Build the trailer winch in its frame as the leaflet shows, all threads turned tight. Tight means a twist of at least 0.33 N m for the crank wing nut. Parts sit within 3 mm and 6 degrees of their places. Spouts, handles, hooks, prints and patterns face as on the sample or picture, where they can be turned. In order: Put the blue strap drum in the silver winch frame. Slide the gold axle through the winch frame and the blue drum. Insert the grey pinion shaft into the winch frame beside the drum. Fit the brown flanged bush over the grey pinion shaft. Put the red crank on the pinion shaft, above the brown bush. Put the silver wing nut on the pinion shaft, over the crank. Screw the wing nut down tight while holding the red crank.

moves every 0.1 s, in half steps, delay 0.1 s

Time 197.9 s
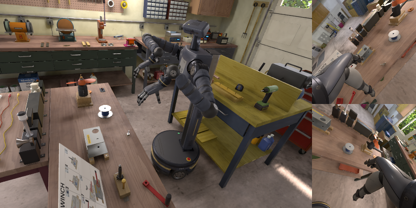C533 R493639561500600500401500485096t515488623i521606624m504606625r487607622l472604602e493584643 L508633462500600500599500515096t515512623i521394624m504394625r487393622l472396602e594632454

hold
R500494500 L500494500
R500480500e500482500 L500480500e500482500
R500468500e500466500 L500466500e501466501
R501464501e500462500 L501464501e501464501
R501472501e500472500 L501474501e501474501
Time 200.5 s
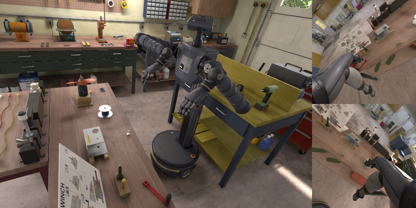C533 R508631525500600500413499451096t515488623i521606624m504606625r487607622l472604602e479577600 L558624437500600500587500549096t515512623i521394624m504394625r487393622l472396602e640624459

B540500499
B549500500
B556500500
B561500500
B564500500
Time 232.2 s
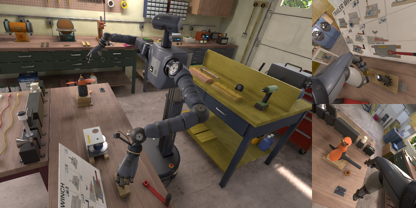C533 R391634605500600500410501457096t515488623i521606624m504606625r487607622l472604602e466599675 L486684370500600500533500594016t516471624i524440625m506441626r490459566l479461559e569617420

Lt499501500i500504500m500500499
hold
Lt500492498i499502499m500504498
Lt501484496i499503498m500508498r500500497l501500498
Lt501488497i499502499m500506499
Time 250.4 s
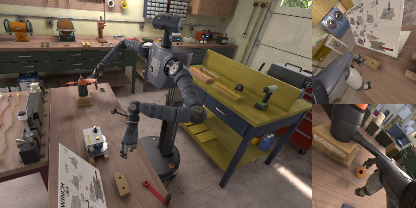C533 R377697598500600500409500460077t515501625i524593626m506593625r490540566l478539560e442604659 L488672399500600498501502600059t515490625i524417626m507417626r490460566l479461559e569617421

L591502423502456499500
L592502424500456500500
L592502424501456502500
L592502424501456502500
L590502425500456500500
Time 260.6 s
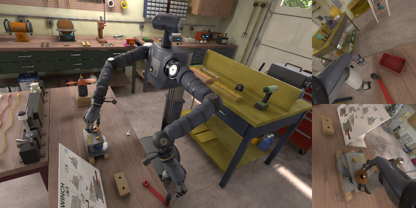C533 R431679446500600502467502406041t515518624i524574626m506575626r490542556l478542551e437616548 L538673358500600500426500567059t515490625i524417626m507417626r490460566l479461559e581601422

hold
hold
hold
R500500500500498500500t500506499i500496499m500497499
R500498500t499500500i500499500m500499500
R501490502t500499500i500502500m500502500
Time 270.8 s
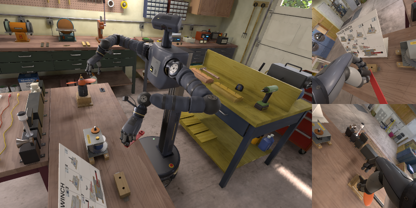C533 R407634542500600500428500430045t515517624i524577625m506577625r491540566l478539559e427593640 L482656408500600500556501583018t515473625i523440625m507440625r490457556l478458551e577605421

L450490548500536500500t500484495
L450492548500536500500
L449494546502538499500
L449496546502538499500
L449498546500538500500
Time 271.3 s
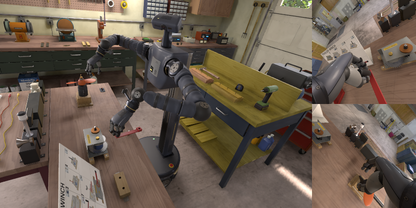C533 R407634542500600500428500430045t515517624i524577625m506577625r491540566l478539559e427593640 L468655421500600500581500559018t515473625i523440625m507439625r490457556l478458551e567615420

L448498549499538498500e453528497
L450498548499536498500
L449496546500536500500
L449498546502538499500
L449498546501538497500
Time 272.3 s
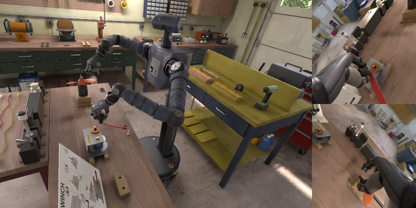C533 R407634542500600500428500430045t515517624i524577625m506577625r491540566l478539559e427593640 L440655446501600498600499491018t515473625i523440625m507439625r490457556l478458551e537628422

L448504547501536497500
L450504548499536498500
L452504547500538500500
L451506545500538500500
L449508546499536498500
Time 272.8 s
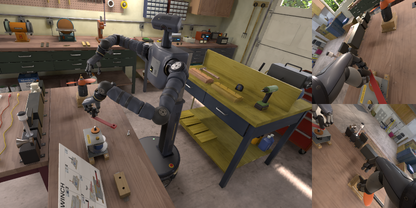C533 R407634542500600500428500430045t515517624i524577625m506577625r491540566l478539559e427593640 L425657459501600498590498457018t515473625i523440625m507439625r490457556l478458551e519630429

L448508547499536498500
L450508548501538497500
L453508544501536497500
L457506540499532498500
L468504530498524501500
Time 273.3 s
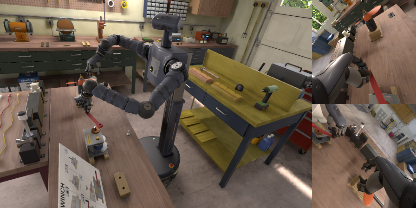C533 R406634542500600500428500430045t515517624i524577625m506577625r491540566l478539559e427593640 L412660471503600498570496429018t515473625i523440625m507439625r490457556l478458551e501629439

L480502519498516501500
L492500511
hold
L502496499
hold
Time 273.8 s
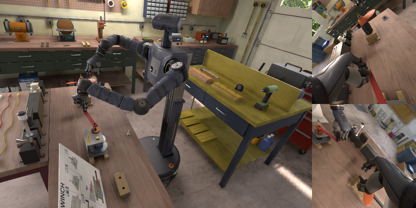C533 R407634542500600500428500430045t515517624i524577625m506577625r491540566l478539559e427593640 L409661473502600497565496424018t515473625i523440625m507439625r490457556l478458551e497629442

hold
hold
L497504504493500495500
L496512506487500491500
L496512509487500491500
L496508506489500492500
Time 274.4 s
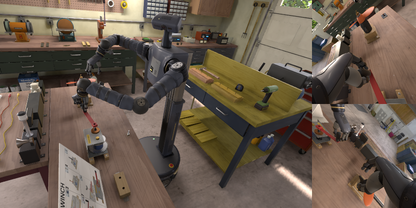C533 R407634542500600500428500430045t515517624i524577625m506577625r491540566l478539559e427593640 L409663474506599491565490425018t515473625i523440625m507439625r490457556l478458551e494627444

L499502503493500495500
hold
hold
hold
hold
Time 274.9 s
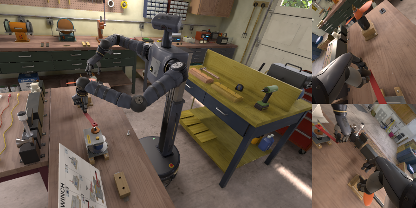C533 R407634542500600500428500430045t515517624i524577625m506577625r491540566l478539559e427593640 L408664474509599488565485425018t515473625i523440625m507439625r490457556l478458551e493627445

L501498502
hold
L503496501t502483496
hold
hold
L502506499
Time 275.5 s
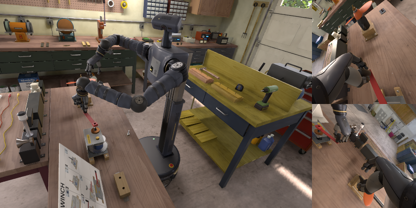C533 R407634542500600500428500430045t515517624i524577625m506577625r491540566l478539559e427593640 L408664474509599488565485425018t515472625i523440625m507439625r490457556l478458551e493627445

L503514496
L503516496
L502512499
L500510500
L498506501
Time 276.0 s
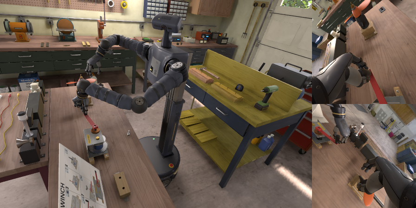C533 R407634542500600500428500430045t515517624i524577625m506577625r491540566l478539559e427593640 L409668474509599488565485425018t515472625i523440625m507439625r490457556l478458551e494628445

L499502503
L500500504
L502500504
L504500503
L504500503
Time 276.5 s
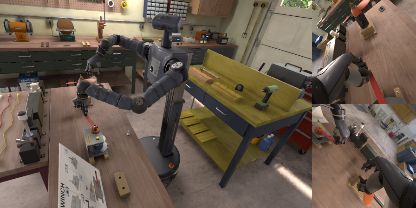C533 R407634542500600500428500430045t515517624i524577625m506577625r491540566l478539559e427593640 L409669474509599488565485425018t515472625i523439625m507439625r490457556l478458551e494629445

L503500501
L499500498
L496500497
L497500499
L498500501
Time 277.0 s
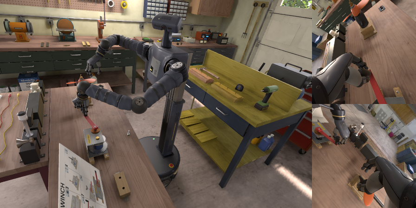C533 R407634542500600500428500430045t515517624i524577625m506577625r491540566l478539559e427593640 L409670474509599488565485425018t515472625i523440625m507439625r490457556l478458551e494629445

L501500502
L504500503t501483495i499506499
L503504501
L502508499
hold
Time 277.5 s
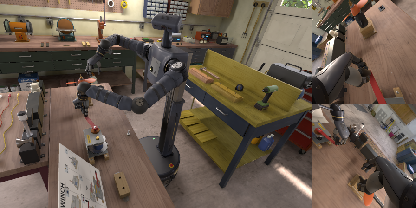C533 R407634542500600500428500430045t515517624i524577625m506577625r491540566l478539559e427593640 L409671474509599488565485425018t515472625i524439626m507439626r490457556l478458551e494630445

hold
hold
L509496504499506498500e502494495
L516496510499512498500e505496493
L520496512502518499500e506500495
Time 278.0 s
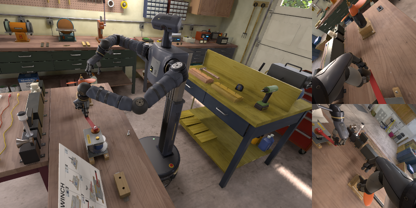C533 R406634542500600500428500430045t515517624i524577625m506577625r491540566l478539559e427593640 L410672475509599487561485422018t515472625i524439626m507439626r490457556l478458551e495630445

L520496512502520499500
L522494511502518499500
L522496513501518497500
L517496512501516497500
L513496507499512498500
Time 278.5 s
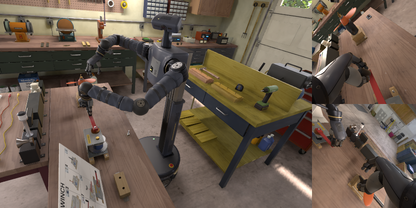C533 R407634542500600500428500430045t515517624i524577625m506577625r491540566l478539559e427593640 L416671478507599488547486413018t515472625i524439626m507439626r490457556l478458551e496630444

L507496505500506500500
L504498503500502500500
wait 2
L500498500t500492498i500503499m500503499
L500494500t499500500i500501500m500501500
L500476500t500502500i500498500m500498500
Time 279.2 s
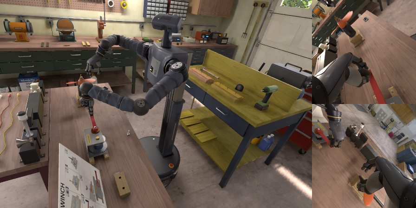C533 R407634542500600500428500430045t515517624i524577625m506577625r491540566l478539559e427593640 L416671478507599488544486411019t515472625i524439626m507439626r490457556l478458551e496631444

L503454501t500502500i499497500m500497500
L504440500t500503500i499496500m500496500
L512436496500494500500t500506499i499492499m500493499r500501502l500501501
L543442492502480504500t500511499i500485498m500485498r500503503l501503503
L576450486502464508500t501508499i500488499m500488499r500502506l501502505
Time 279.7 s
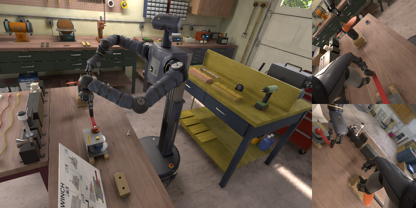C533 R406634542500600500428500430045t515517624i524577625m506577625r491540566l478539559e427593640 L418657478507599488547486413032t514478625i523431626m507431626r490458557l478459551e499626439

L598466481504454507500i501494500m500494500r500501504l500501503
L605480482505452506500t500501500r500500503l500500502e611508441
L605502485505452506500r500500502l500499503e618504449
L601520487504452504500r500500502e621506461
L595546488504454504500r500500502
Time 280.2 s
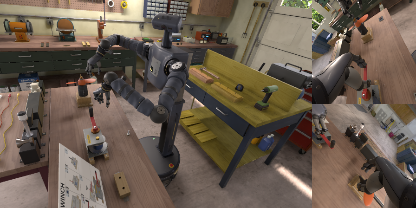C533 R407634542500600500428500430045t515517624i524577625m506577625r491540566l478539559e427593640 L445653474503600493580493441047t515484624i524422625m507422625r490460563l478461557e530629424

L586570488504458504500r500500502l500500502
L577586488504464503500r500500502
L567592491503468501500r500500502
L561598492503470501500l501501501
L556600492504474503500
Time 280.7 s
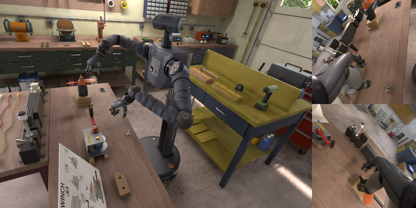C533 R407634542500600500428500430045t515517624i524577625m506577625r491540566l478539559e427593640 L466673471502600497596498473047t515484624i524422625m507422625r490460566l478460559e559631423

L550590493504476503500
L544578493503480501500
L533558494500484500500
L521536496500490500500
L508516498
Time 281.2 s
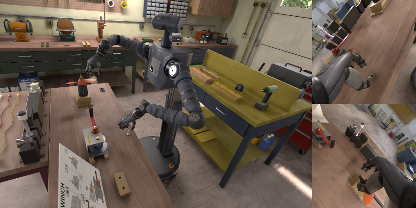C533 R407634542500600500428500430045t515517624i524577625m506577625r491540566l478539559e427593640 L478694469500600500600500492047t515484624i524422625m507422625r490460566l479461560e571632426

L502506499
hold
hold
hold
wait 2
L497498499
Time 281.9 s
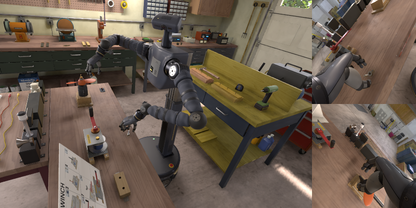C533 R407634542500600500428500430045t515517624i524577625m506577625r491540566l478539559e427593640 L479696469500600500600500493047t515484624i524422625m507422625r490460566l479461560e571632426

hold
hold
hold
L501518502500498500500t500495500i500505500m500505500
L501536502
L502538499t500495500i500505500m500505500
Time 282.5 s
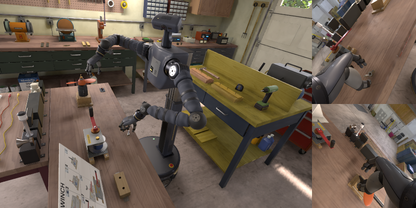C533 R407634542500600500428500430045t515517624i524577625m506577625r491540566l478539559e427593640 L478698469501600500600499493043t515482624i524425625m507425625r490460566l479461560e571634428

L500532500t500496500i500505500m500505500
L501520502t500496500i500505500m500505500
Lt500496500i500505500m500505500
Lt500496500i500505500m500505500
Lt500496500i500505500m500505500
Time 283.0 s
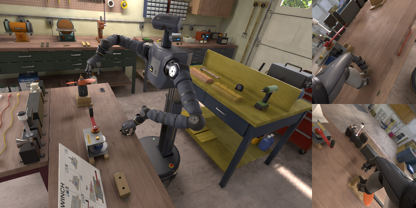C533 R407634542500600500428500430045t515517624i524577625m506577625r491540566l478539559e427593640 L479704469501600500600499494029t515476624i524433625m507432625r490460566l479461560e571636429

Lt500496500i500505500m500505500
Lt500496500i500505500m500505500
Lt500495500i500505500m500505500
Lt500495500i500505500m500505500
Lt500495500i500506500m500505500
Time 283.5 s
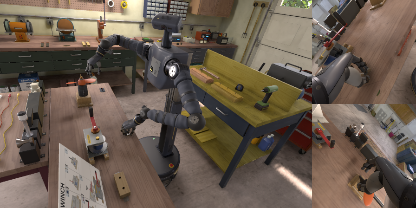C533 R407634542500600500428500430045t515517624i524577625m506577625r491540566l478539559e427593640 L479704469501600500600500494015t515470624i524440626m507440625r490460566l479461560e571636429

Lt500499500i500502500m500501500
Lt500495499i499502499m499502499r500500499l500500499
Lt501490497i498503498m499504498r500500497l500500497
Ll501500497
Lt501489497i499506498m500505498r500500497
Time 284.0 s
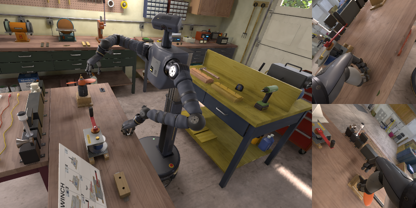C533 R407634542500600500428500430045t515517624i524577625m506577625r491540566l478539559e427593640 L479704469501600500600499494012t515468625i524442626m506442626r490460564l479461558e571636429

R500500496i500501500m500501500 L499496498t501491498r500500497l501499497
R503508474500494500500 L493472495r500500497
R507516447500488500500 L483446488m500505498r500500497l500500498
R512526418500484500500 L462430470i499505499r500500497l500500498
R515532398500480500500e465506413 L441422454
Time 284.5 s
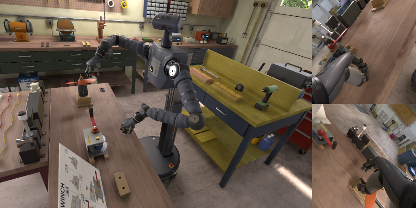C533 R408636534500600500432500426046t515517624i524577625m506577625r491540566l478539559e423594631 L476696467500600500600500493012t515469625i524442625m506442625r490460560l479461555e568633426

R515536389500476500500 L431418448r500499498l500499498
R515536389498476501500 L429416449
R516538391498476501500 L429416449
R515540392498476501500 L426418448t500490497r499499499l500499499
R515544393498478501500 L421426446
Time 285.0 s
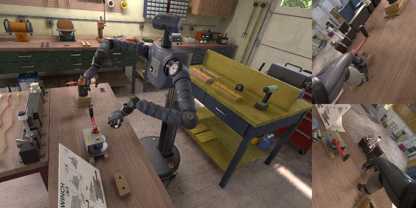C533 R412646504500600501451501413046t515517624i524577625m506577625r491540566l478539559e416598603 L457673453501600500600499494012t515469625i524442626m507442625r491460558l479460552e554629422

R514548399498480501500 L417444450
R512556413500482500500 L414482472r500499499l500499499
R510562432498486501500 L419516494e425518516
R507564456498490501500 L442528509
R502562477498494501500 L464524514r500498499
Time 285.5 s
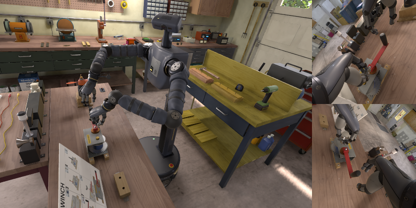C533 R416662481500600501466501406046t515517624i524577625m506577625r491540566l478539559e419607583 L435667445501600501600499493011t515468624i524442626m507442626r490458556l478458551e534632425

R501550488 L486514512
R503536496
R500520500
hold
hold
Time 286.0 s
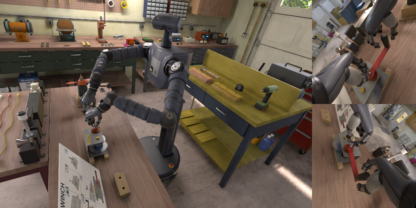C533 R416672478500600500467500405046t515517624i524577625m506577625r491540566l478539559e420612581 L432669447501600500600500494011t515468624i524442626m507442626r490457556l478458551e532634426

hold
R502500504500498500500t500505500i500495500m500495500 L500502500
R504500503
R504500503500500500500t500505500i500495500m500495500 L498502501
Rt500504500i500495500m500495500 L498502501501500497500
Rt500504500i500495500m500495500
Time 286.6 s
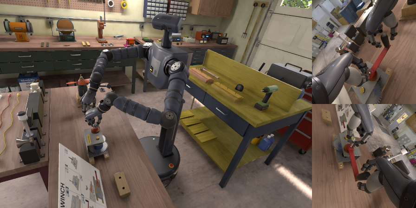C533 R416672479500600500468500405036t515521624i524572625m506572625r491540566l478539559e420612582 L432670447501600500600499494011t515468624i524442626m507442626r490457556l478458551e532634426

Rt500504500i500495500m500495500
Rt500504500i500495500m500495500
Rt500505500i500495500m500495500 L500500500
Rt500505500i500495500m500495500
Rt500505500i500495500m500495500
